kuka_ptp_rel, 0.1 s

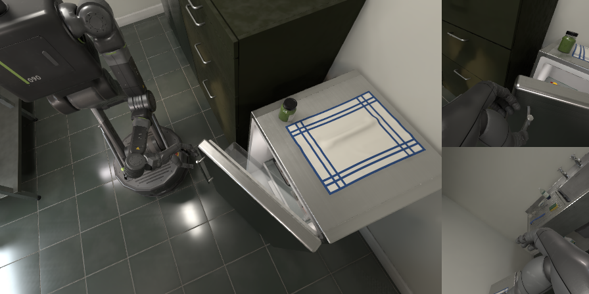R joints 73 48 -24 128 -112 65 -58, 413 -94 1370, 19 98 -5, 98 -19 -7, 96, tips 15 -12 123, 21 106 124, 4 106 125, -13 107 122, -28 104 102. L joints 15 -1 -16 87 -59 -115 152, 418 317 807, 46 60 -66, 77 -63 -4, 34, tips 15 -21 124, 21 -71 125, 4 -70 126, -12 -74 121, -28 -69 109. Torso joints 318. Camera 765 357 1587, -41 10 -91, 39 92 -8

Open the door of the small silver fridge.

L: PTP_REL {A1 -1.67, A2 0.56, A3 0.87, A4 5.96, A5 -1.12, A6 0.66, A7 -7.66}
L: GRIP(32.4)
L: SET_ring({ring_x 0.0, ring_y 1.3, ring_z 0.0})
